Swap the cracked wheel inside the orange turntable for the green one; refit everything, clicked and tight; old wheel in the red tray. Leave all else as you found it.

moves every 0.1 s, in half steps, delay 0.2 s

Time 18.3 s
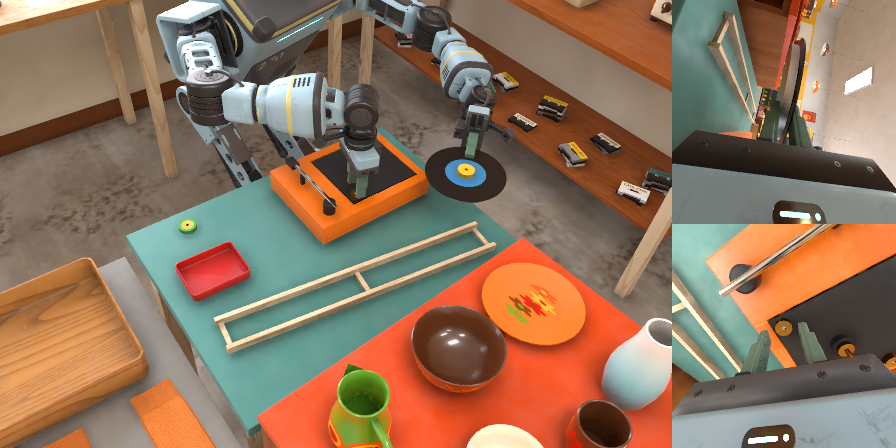C546 R514745505500600500467500594040e439694519 L577731517473502404499400499013e569720643

R500504502
hold
R500498500500500500460
hold
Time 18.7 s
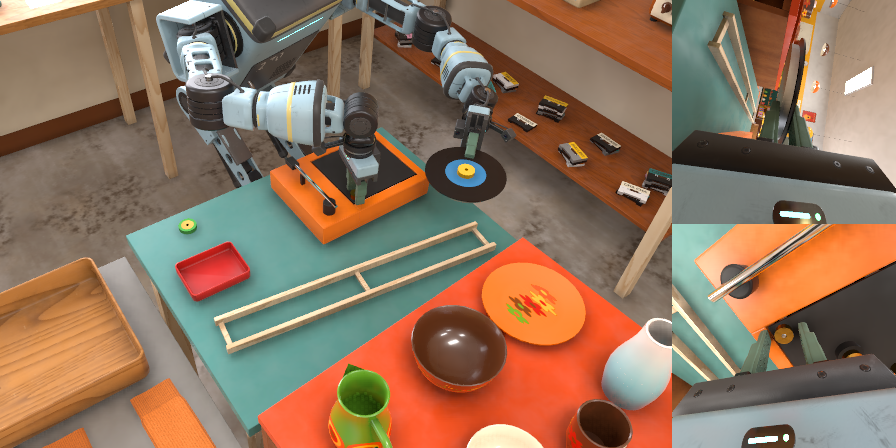C546 R514747506500600500467500594040e439695519 L577731517473502404499400499013e569720643

hold
hold
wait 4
R500500500500452500500
R500500500500406500500
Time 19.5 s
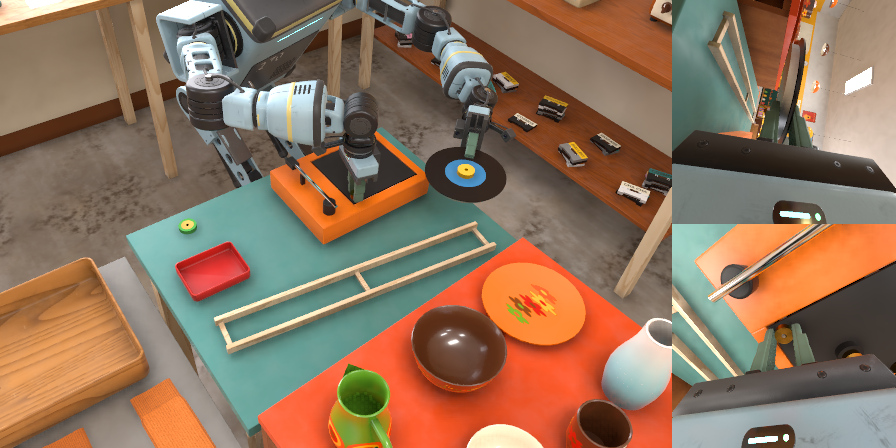C546 R514747506500600500467500594023e439695519 L577731517473502404499400499013e569720643

R500500500500390500500
R500500500500390500500
R500500500500390500500
R500500500500388500500e498500500
